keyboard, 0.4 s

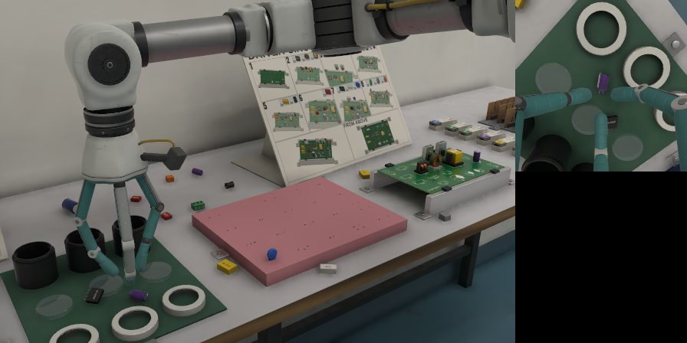R -182 412 637, 0 100 0, -64 0 -77, 25, tips 0 -19 200, 17 9 199, -16 9 199. Base. Camera 457, 0 38 92, 100 0 0

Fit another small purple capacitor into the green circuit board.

> d2 r7 s1 k1 q5 l2
